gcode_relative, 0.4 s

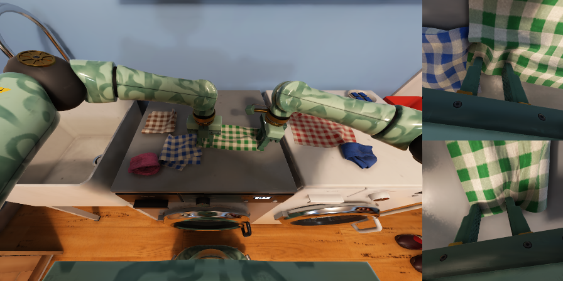R 503 -189 866, 1 11 -99, 100 -7 1, 38. L 502 21 866, 0 0 -100, -7 -100 1, 30. Base. Head 0 52. Camera 170 0 1297, 62 0 -78, 0 -100 0

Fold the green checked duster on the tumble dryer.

T1 G91 G1 X-5.0 Y-3.4 Z-0.2 A0.3 B0.2 C0.9 S37.6
T2 G91 G1 X-8.4 Y-0.6 Z0.0 A-0.2 B0.2 C1.1 S30.2
